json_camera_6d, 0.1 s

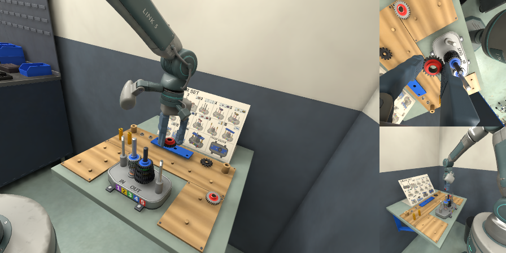R -86 48 568, -23 88 42, -91 -4 -41, 42. Base. Camera 503, 16 -88 -45
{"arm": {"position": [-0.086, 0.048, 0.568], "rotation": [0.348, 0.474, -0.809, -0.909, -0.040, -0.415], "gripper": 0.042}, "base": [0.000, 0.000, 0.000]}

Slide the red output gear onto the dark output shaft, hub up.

{"arm": {"position": [-0.120, 0.045, 0.552], "rotation": [0.496, 0.462, -0.735, -0.839, 0.038, -0.543], "gripper": 0.031}, "base": [0.000, 0.000, 0.000]}
